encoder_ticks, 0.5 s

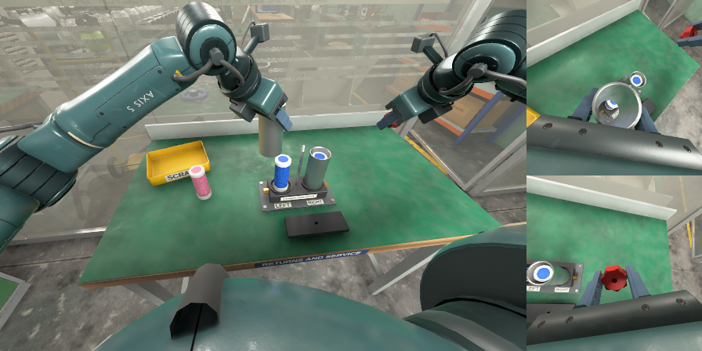R joints -34 92 54 124 -107 83 -158, 435 -418 249, 57 -19 -80, 12 -94 31, 41. L joints 84 7 -64 94 -111 78 23, 472 -138 266, 33 -57 -76, -86 -51 0, 56. Torso joints 320. Base. Head -14 45. Camera 108 -20 470, 69 -17 -70, -24 -97 0
1662,3095,2661,3463,827,2996,256,41,3008,2123,1325,3115,788,2940,2311,56,320,0,0,2048,1888,2558

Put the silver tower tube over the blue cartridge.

1663,3093,2662,3464,827,2997,255,29,3001,2063,1291,3056,752,2904,2317,43,320,0,0,2048,1888,2558
